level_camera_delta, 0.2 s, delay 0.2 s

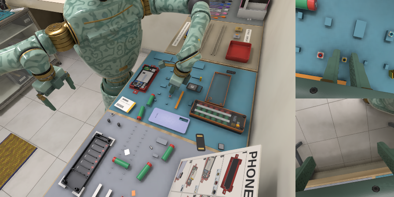R -399 510 452, 0 100 1, 42 -1 91, 110. L 65 592 533, -24 96 12, 44 0 90, 18. Base. Camera 610, -7 77 63, 100 9 0

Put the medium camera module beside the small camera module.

R500500500 L500496500500500500489 B500500500
